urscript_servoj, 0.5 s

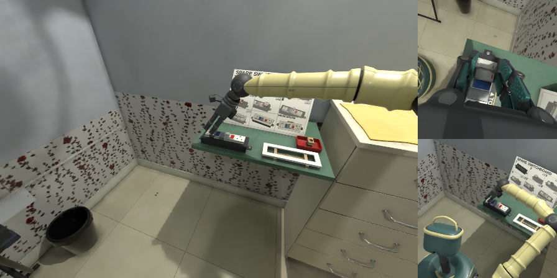R joints 118 33 67 98 122 51 -18, 795 18 83, 16 49 -86, 95 -30 0, 43. Torso joints 448. Camera 138 4 465, 82 4 -57, 4 -100 0
servoj([2.0605, 0.5810, 1.1643, 1.7069, 2.1222, 0.8873, -0.3227])
rq_move(157)
set_torso([0.448])

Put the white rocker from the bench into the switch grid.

servoj([2.0517, 0.5791, 1.1566, 1.7099, 2.1116, 0.8762, -0.3188])
rq_move(179)
